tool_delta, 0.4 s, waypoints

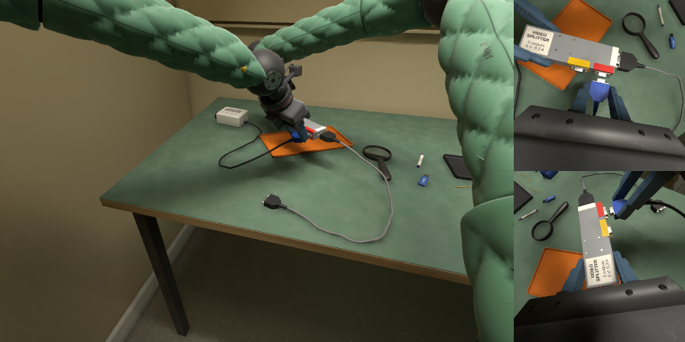R 96 310 729, 42 71 -56, -80 0 -60, 50. L 108 304 609, 46 82 35, 60 0 -80, 33. Camera 1223, 0 57 82, 100 0 0

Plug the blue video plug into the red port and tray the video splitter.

R500501500498502502490 L507500505500500500467
